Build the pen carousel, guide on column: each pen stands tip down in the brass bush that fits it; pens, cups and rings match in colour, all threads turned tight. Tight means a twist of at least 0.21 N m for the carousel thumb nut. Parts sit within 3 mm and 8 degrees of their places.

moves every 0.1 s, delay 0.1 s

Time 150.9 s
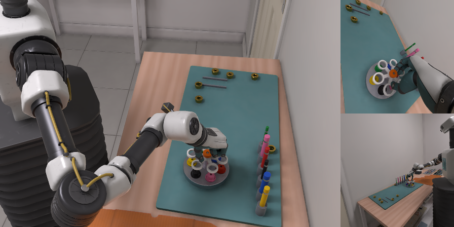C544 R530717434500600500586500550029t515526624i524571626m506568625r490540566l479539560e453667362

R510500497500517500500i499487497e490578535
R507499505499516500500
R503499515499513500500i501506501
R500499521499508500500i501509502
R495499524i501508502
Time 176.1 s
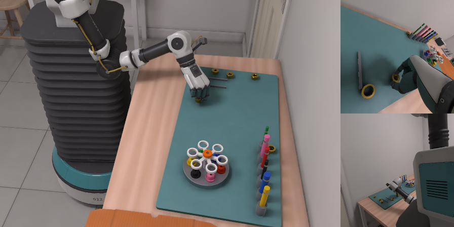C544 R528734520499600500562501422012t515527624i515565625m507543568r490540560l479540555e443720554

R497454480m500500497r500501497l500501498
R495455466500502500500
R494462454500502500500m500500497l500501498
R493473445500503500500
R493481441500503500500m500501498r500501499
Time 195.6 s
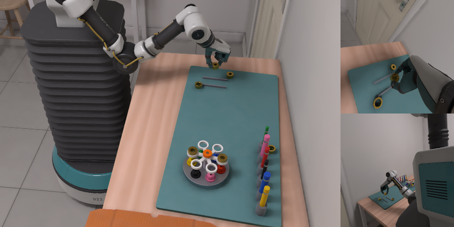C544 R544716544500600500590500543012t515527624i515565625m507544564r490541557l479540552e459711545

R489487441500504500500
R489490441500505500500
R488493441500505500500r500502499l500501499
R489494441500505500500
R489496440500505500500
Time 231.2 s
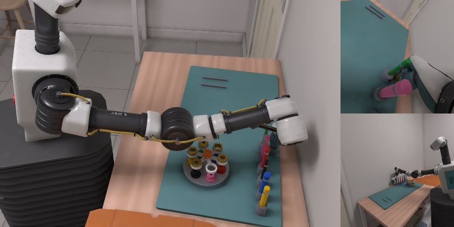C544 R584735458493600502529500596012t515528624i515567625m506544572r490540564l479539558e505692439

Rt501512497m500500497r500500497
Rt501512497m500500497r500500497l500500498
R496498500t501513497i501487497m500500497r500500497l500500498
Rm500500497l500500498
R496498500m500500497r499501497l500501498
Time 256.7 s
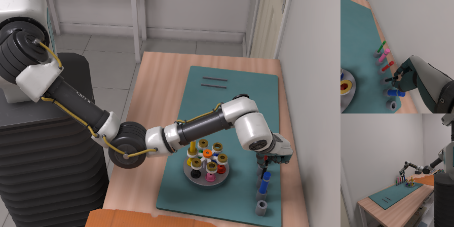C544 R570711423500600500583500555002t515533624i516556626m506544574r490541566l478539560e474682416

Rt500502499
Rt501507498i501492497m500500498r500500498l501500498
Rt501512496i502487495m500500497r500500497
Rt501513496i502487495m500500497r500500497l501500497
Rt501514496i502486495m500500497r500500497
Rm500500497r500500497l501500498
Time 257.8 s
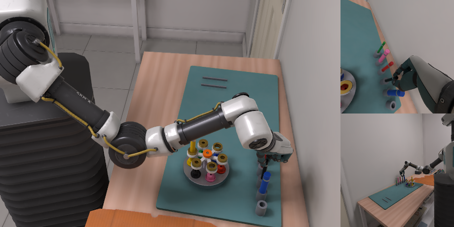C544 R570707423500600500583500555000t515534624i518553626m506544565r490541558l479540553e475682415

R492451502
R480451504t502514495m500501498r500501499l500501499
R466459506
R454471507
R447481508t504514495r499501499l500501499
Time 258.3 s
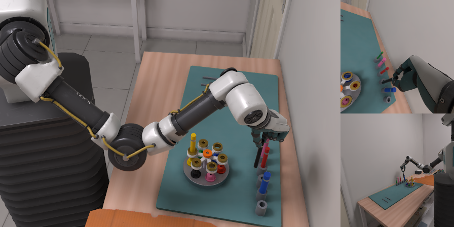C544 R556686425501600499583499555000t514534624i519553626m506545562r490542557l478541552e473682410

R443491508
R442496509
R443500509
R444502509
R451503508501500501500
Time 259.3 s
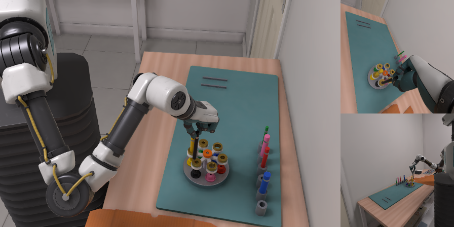C544 R519689431501600500584499555000t516534624i519553626m506545562r490543556l478542551e443683380

R500500502
Rt505514495
hold
R501499501
R503500501
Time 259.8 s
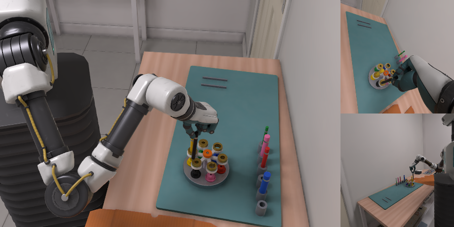C544 R520689431500600500584500555000t518534624i519554626m506545562r490543556l478542551e443683380

R505500501
R506501501
R504502501
R502504502
R500505502
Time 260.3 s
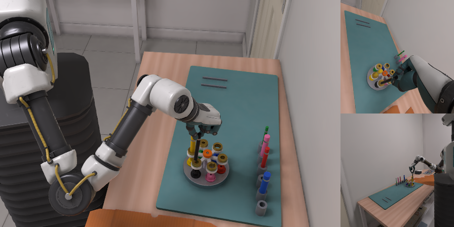C544 R522691431500600500584500555000t518534624i519554626m506545562r490543556l478542551e444686383

R499505501
R499504501
R499502501
R500502502
R500502502
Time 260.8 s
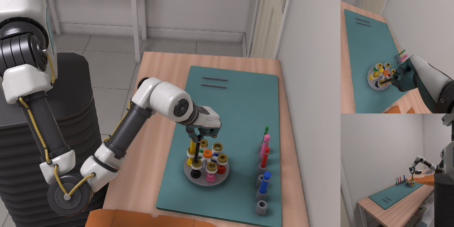C544 R522693431501600500584499555000t518534624i519554626m506545562r490543556l478542551e443687383

R499504501
R500498501
R500498501
hold
hold
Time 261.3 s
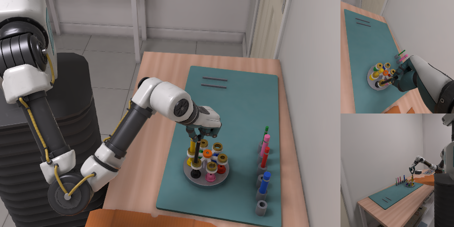C544 R522693431500600500584500555000t518534624i519554626m506545562r490543556l478542551e443687384

hold
hold
R500497501t501514496
R500495501
R500494501
R500496502
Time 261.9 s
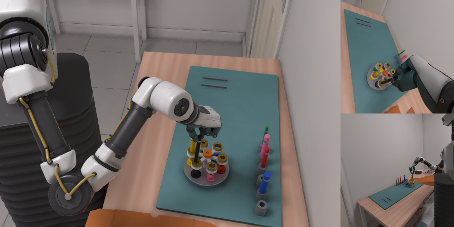C544 R522692430500600500584500555000t518534624i519554626m506545562r490543556l478542551e444686383

R500499502
hold
hold
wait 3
R500499502
hold
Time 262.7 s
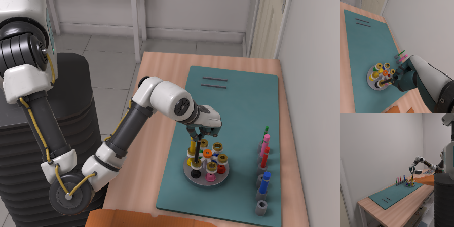C544 R522692431500600500584500555000t518534624i519554626m506545562r490543556l478542551e444687384

R500499502
hold
hold
R500500501
R499501501500500498500
R499502501
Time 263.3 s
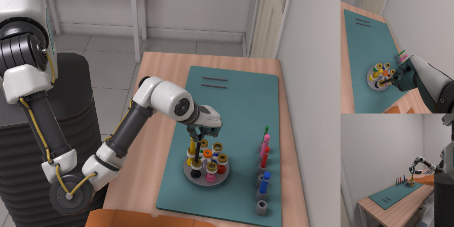C544 R522693431502600500584499555000t518534624i519554626m506545562r490543556l478542551e443687384

R499502501
R499502501500500499500
R498503501
R497504501499500498500
R496505501
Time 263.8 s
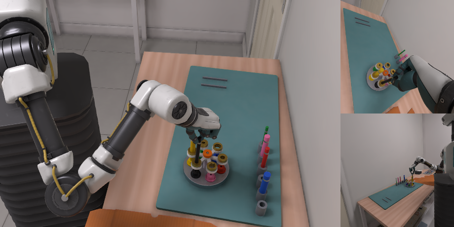C544 R522695430503600500584497555000t518534624i519554626m506545562r490543556l478542551e441687383

R496505501500500498500
R497504501500500498500
R498505501
R499505502500500499500
R499506502
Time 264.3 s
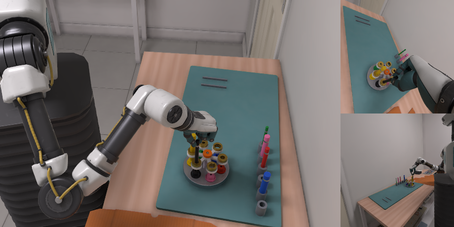C544 R521698430506600500583495555000t518534624i519554626m506545562r490543556l478542551e437688382

R500505501
R500505501
R500505501
R499505502
R499505502
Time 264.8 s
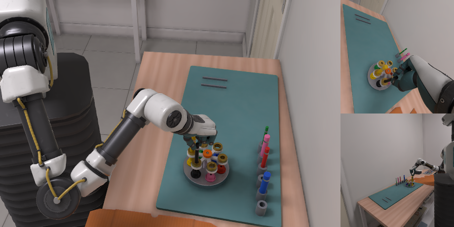C544 R520701430506600500583495555000t518534624i519554626m506545562r490543556l478542551e435690383

R500505502
R500505501
R500504501
R500503501
hold
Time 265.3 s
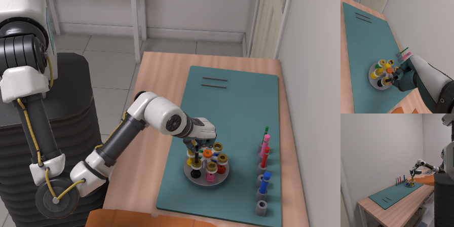C544 R521704430506600500583495555000t518534624i519554626m506545562r490543556l478542551e434691384

R499500501
R499500501
hold
hold
R500499501t501509497i500490496
Rt500502499i500498499
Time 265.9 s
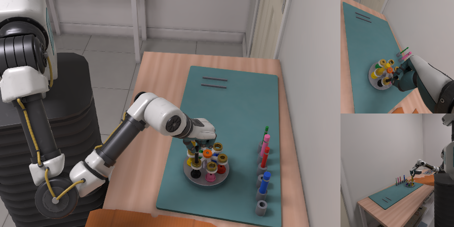C544 R520704430506600500583495555000t518534624i518554626m506545562r490543556l478542551e434691384

R500498501t500498500i500501500
R500495502t500497500i500503500
R500486502t500494500i500508500m500500501r500499501l500500501
R502476503t499488500i499515499m500499506r500498503l500498504
R510464507500499500500t499493500i498512499r500497505l500499503
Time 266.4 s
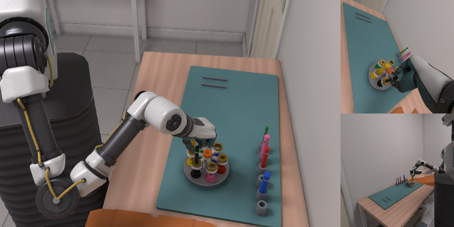C544 R521701430506600500583495555008t517529624i518560626m506545563r490543557l478542551e436689383

R521458512500498501500t498498500i497506500m500500506r500499506l501498505
R535461518500497501500i498501500m500500506l501500503
R544471523499496501500m500500505r500501503l500500503
R550481527499496502500m500500502r500500502l500500502
R552488528499495502500m500500502r500500502
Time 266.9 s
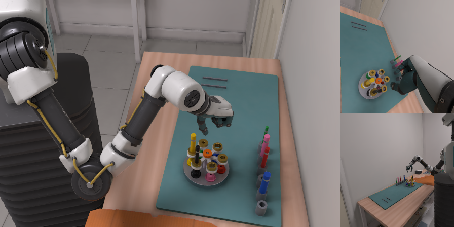C544 R535685437505600500581496558017t515524624i515569625m506544573r490541564l478540557e462692410

R552494527500495501500l501500501
R551499526500495501500r500499501l501500501
R551505526499496501500r500499501
R550512525499496501500l500499501
R547522524499496500500
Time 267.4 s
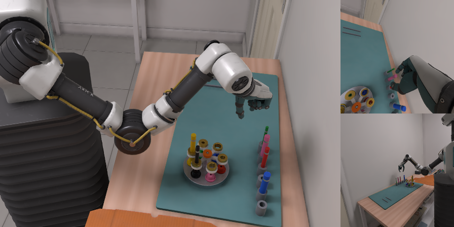C544 R560684450500600500576500565017t515524624i515569625m506543574r490540566l479540559e480679434

R541530520499497500500
R529536514
R517537507500499499500
R508532502
R502524500
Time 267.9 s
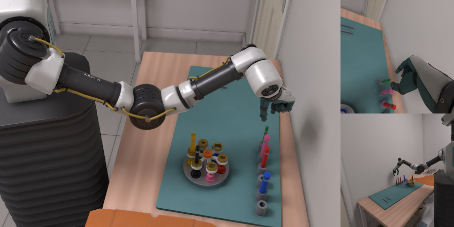C544 R576701457499600500572501569017t515524624i515569625m506543574r490540566l478539560e484672440

R500513500
hold
hold
hold
hold
hold
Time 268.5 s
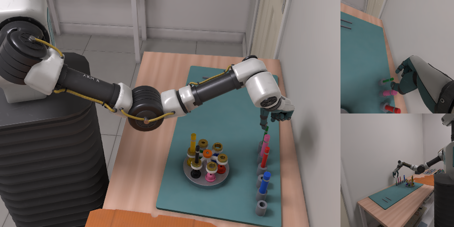C544 R577705457500600500573500569017t515524624i515569625m506543574r490540566l478539560e484673440

R498497500
R498497499
hold
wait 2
R498506501t500505500i500496500
R497512500
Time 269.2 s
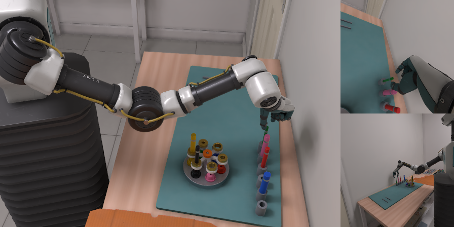C544 R576704457500600500573500569016t515525624i515569625m506543574r490540566l478539560e483674440

R497515500i500495500
R498511500t500504500i500495500
R498507501i500495500
R498503501t500504500i501495500
Rt500504500i501495500
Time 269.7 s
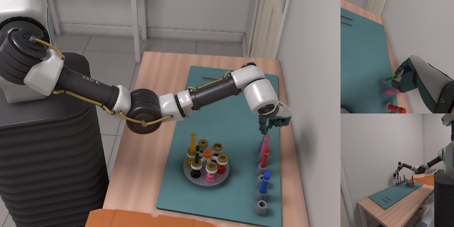C544 R576711456500600500573500569005t515532624i516560625m506543574r490540566l478539560e482676439

Rt500504500i501495500
Rt500504500i500495500
Rt500504500i500499500
Rt500501500i500498499
Rt500505498i501492497m500500499r500500499l501500499
Rt501510496i502487495m500500497r500500497l501500497
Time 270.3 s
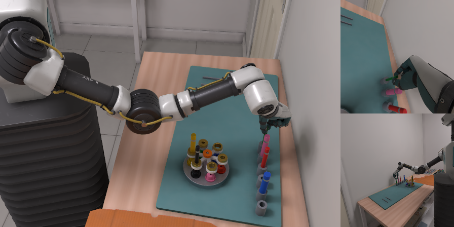C544 R576711456500600500573500569000t515536625i516557626m506543574r490540566l478539560e482676439

Rt501514495i502485494
Rm500500497r500500497l501500497
R499492501m500500497r500500497l501501497
R499482501m500500497
R498467500m500500497r500500497l500500498
R495455500m500500497l500500498
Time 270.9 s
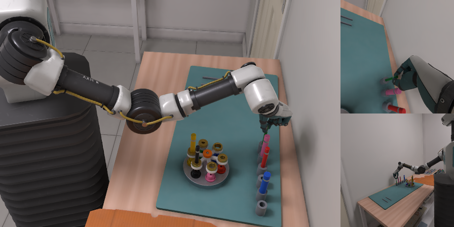C544 R576707457500600500573500569000t515537624i516555625m507544569r490540561l479540555e483675439

R487450499500499500500m500500497r500501497l500500498
R474454497500497500500
R460465494500496500500m500500497l500501499
R450477492500495500500
R445486491500495501500m500501498r500501499l500501499
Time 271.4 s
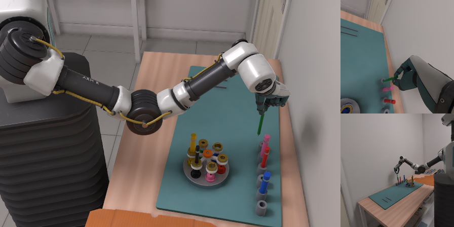C544 R565688455501600500570499571000t515537624i516555625m507544565r490541558l479540552e480679436

R443493491500494501500
R443498492500494501500
R443501492500494501500m500500499r499501499l500501499
R447502493500494501500
R453504493500495501500
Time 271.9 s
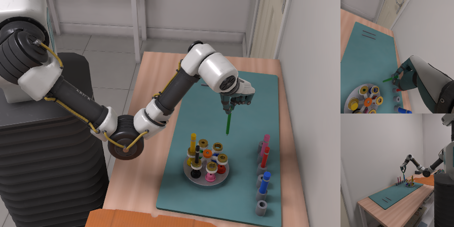C544 R539685451501600500564499577000t515537624i516555625m507545563r490542556l478542551e467692423

R464507495500496501500
R477510497
R489508500
R495504501500499501500
hold
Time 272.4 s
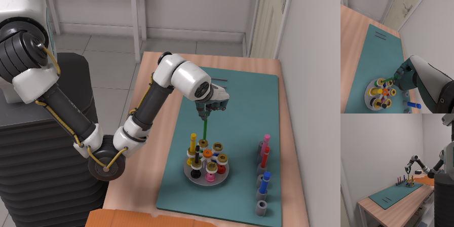C544 R527689449500600500560500580000t515537624i516555625m507545563r490542556l478542551e459696416

hold
hold
R500499501
R500501502
R500503503
R499504502
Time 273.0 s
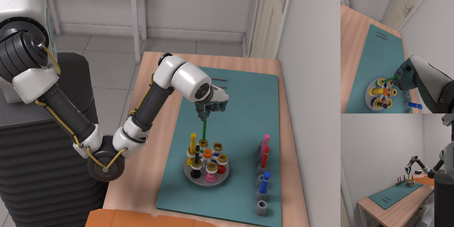C544 R527690449500600500560500580000t515537624i516555625m507545563r490542556l478542551e459696416

R499504502
R499505501
R499504501
R499503501
R499502501
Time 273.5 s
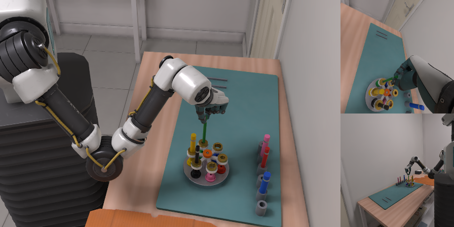C544 R527693449500600500560500580000t515537624i516555625m507545563r490542556l478542551e457697416

R499502501
R498502500
R498503500
R498503499
R498504500
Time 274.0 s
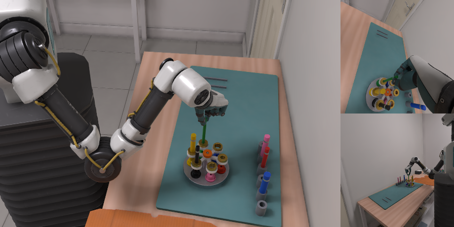C544 R527695449500600500560500580000t515537624i516555625m507545563r490542556l478542551e456698416

R498505500
R499505501
R499505501
R499504501
R499505501
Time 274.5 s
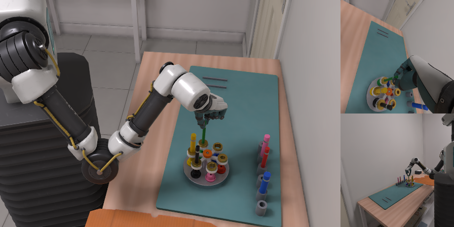C544 R526698449500600500560500580000t515537624i516555625m507545563r490542556l478542551e454699415

R499505501
R499505501
R499505501
R499505501
R499505501
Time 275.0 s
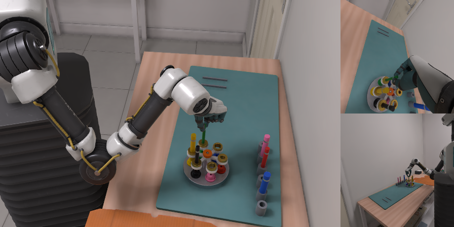C544 R526701449500600500560500580000t515537624i516555625m507545563r490542556l478542551e452700416

R499504501
R499504501
R499504501
R499503500
R499501501
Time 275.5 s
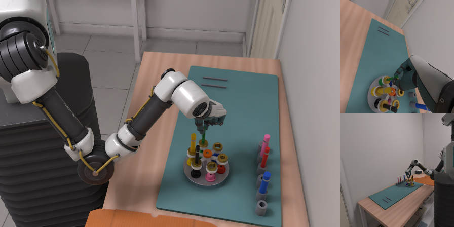C544 R527704449500600500560500580000t515537624i516555625m507545563r490542556l478542551e451701416

R499500501
hold
Rt502514495i502487495r500501500
hold
Rt502512496i502489496
R499499500t501505499i501495499
R499498500t500499500i500501500r500499500
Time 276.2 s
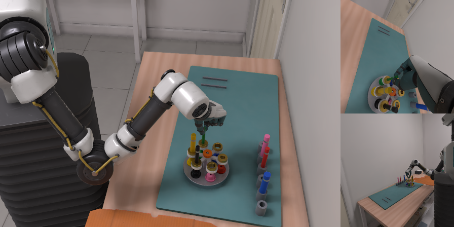C544 R527704449500600500560500580000t515537624i516556625m507545563r490543556l478542551e451701416

R499498501t500497500i500502500
R499497501t500495500i499504500
R504492501t500485500i499515500m500499504r500499503l500499503
R511486500t500487500r500499504
R527486499m500499508r500499507l501498506
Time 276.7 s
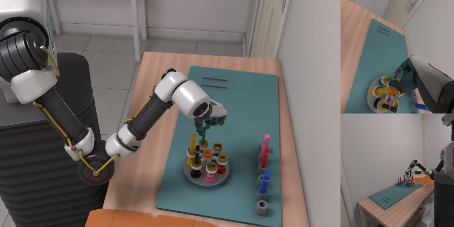C544 R528702449500600500560500580017t515524624i515569626m507544566r490541559l478541553e453699416

R544490498m500499507l501499503
R556495498m499500506r500500504
R560497498r500500502l500500502
R560498498r500500502
R559499497m500500501
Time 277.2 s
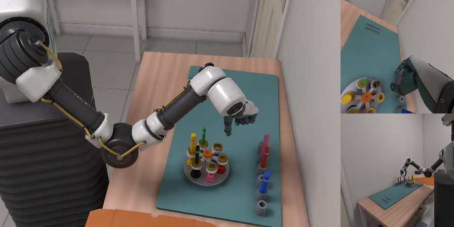C544 R554700447499600500560501580022t515521624i515573625m506543573r490540565l478540558e472687424

R553502498r500500501l500500502
R546504498
R533507499
R520510499l501499500
R508508500
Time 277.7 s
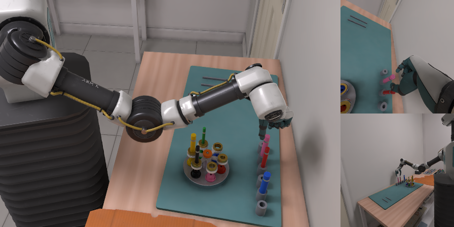C544 R574703445499600500560501580022t515521624i515573625m506543574r490540566l478539559e485672430

R502503501
hold
hold
hold
R498506503t500504500i500495500
R497512505
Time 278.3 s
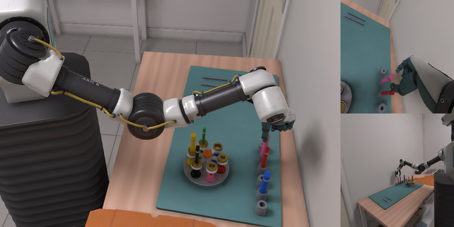C544 R575704445500600500560500580022t515521624i515573625m506543574r490540566l479539559e485671431

R497515505t500504500i500495500
R498511503t500503500i500495500
R499507501t500503500i500495500
Rt500503500i500494500
R499500500t500503500i500494500
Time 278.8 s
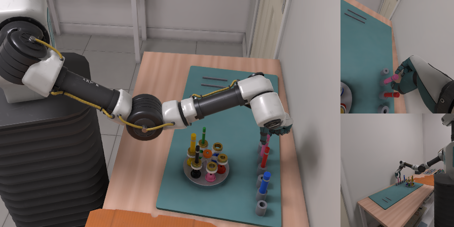C544 R574711447500600500560500580011t515527624i516563626m506543574r490540566l479539559e484673431

Rt500503500i501494500
Rt500504500i501494500
Rt500499500i501494500
Rt500502499i500496498
Rt501509498i501491496m500500498r500500498l500501499
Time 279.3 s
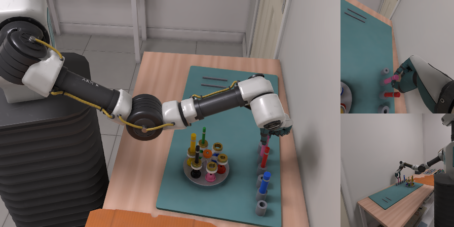C544 R574711447500600500560500580007t515528624i516556626m506543574r490540566l479539559e484673431

Rt501516496i501489495m500500497r500500497l501500497
Ri502488496m500500497r500500497l501500497
Rt501515496m500500497r500500497l501500497
R498492501i503487495m500500497r500500497
R498481501t502514496m500500497r500500497l500500498
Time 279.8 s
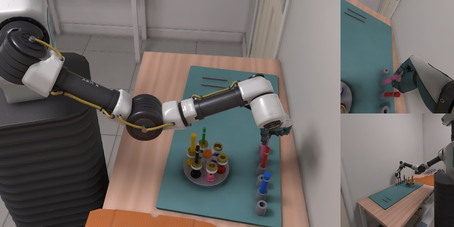C544 R574710446500600500560500580004t515531624i517557626m506544570r490540561l479539555e484673431

R498466501i502486495m500500497r500500497l500500498
R497453500
R491446497m500500497r500501497l500501498
R482446493
R471455488501500501500m500500497
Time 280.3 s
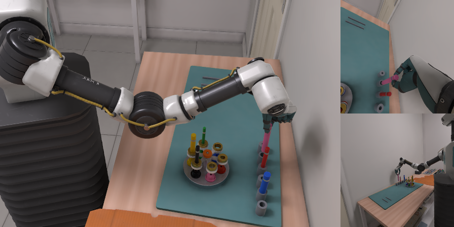C544 R573693446500600500560500580004t515531624i517557626m506544566r490541558l479540552e485670430

R460465483
R452479478t503514496m500501498r499501499l500501499
R447489476
R446497476501500502500
R447503477r500502499l500501500
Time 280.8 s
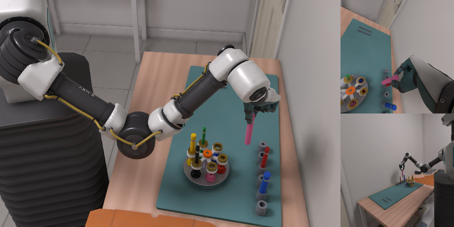C544 R553681436500600500560500580005t515530624i517557626m506545563r490542556l478541551e475680411

R451509480
R459514484
R471517489501500502500
R484518495
R493514499
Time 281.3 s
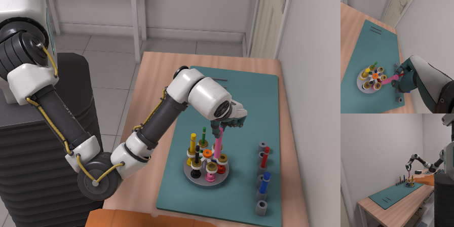C544 R533686428498600501560500580005t515530624i517557626m506545563r490543556l478542551e457681388

hold
hold
hold
hold
R499499500
R500501498
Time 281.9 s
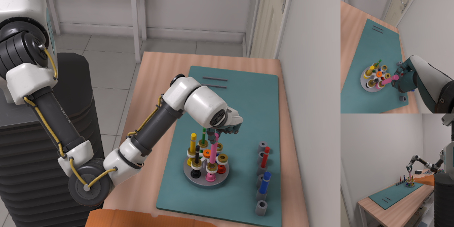C544 R533689428498600502560500580005t515530624i517557626m506545563r490543556l478542551e456682387

R500503498
R499504499
R498504501
R499504501
R499504501
